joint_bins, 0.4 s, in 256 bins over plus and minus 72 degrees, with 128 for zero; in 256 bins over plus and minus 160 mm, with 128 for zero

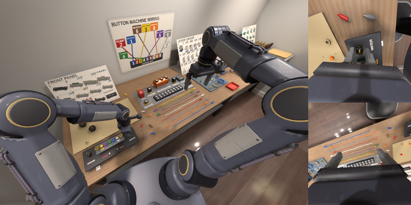R joints 25 2 19 82 -21 94 -8, 380 -367 355, 0 0 -100, 0 100 0, 110. L joints -24 39 4 113 -31 42 138, 382 40 66, 0 0 -100, -100 9 0, 33. Torso joints 494. Base. Camera 46 -25 704, 62 -20 -75, -31 -95 0

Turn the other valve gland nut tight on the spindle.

128 128 128 128 128 128 128 255 128 128 128 128 128 127 129 1 128 128 128 128
